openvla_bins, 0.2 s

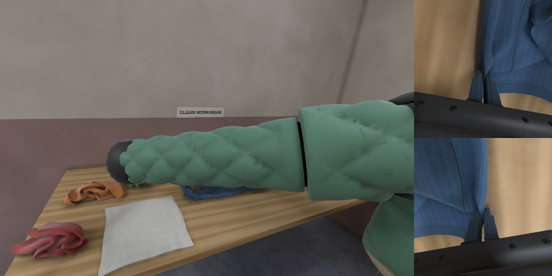R -56 280 867, 6 91 41, 45 34 -83, 6. L -150 220 1043, 27 90 34, 39 22 -89, 5. Base. Camera 531, 7 -96 -28

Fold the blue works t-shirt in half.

128 128 128 128 128 128 15 128 128 127 128 128 128 12 128 128 128
